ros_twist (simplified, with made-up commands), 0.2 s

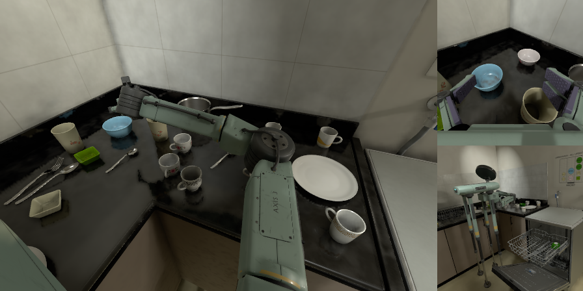R 612 653 1017, 48 76 -44, 84 -54 0, 120. Base. Head 32 39. Camera 229 45 1345, 66 41 -63, 52 -85 0

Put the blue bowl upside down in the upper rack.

twist: {linear: {x: -0.100, y: 0.172, z: -0.131}, angular: {x: 0.05, y: -0.04, z: 0.18}}
gripper: {position: 0.120}
cmd_vel: {linear: {x: 0.000, y: 0.000}, angular: {z: 0.00}}
head: {pan: 0.00, tilt: 0.00}
